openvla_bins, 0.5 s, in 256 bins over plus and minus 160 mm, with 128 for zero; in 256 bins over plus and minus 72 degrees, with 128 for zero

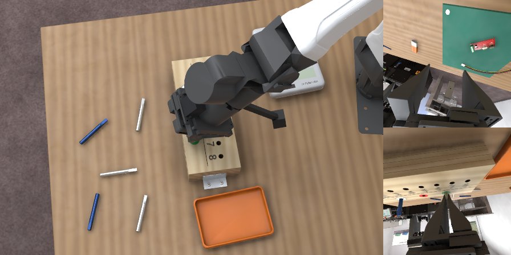R 4 15 1069, -62 44 65, 25 89 -37, 6. L 15 437 824, -40 15 90, 1 99 -16, 75. Camera 1045, 0 -39 -92

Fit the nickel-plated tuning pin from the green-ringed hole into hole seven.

128 120 109 128 128 128 0 128 128 128 128 128 128 255
